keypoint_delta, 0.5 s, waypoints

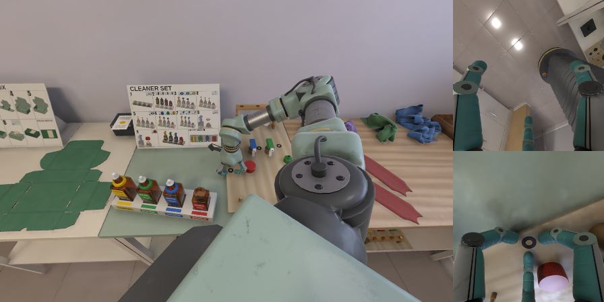R 20 650 477, 0 100 0, 80 0 60, 35, tips 0 -26 133, 22 13 132, -21 12 132. L -484 310 -246, 0 100 0, 14 0 99, 142, tips 0 82 147, 71 -41 147, -71 -41 147. Base. Head -52 47. Camera 659, 0 74 68, 100 0 0

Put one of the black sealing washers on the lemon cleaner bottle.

R501501500509500508489500493t500507500i494497500m506496500 L500500500 B500500500 E501500
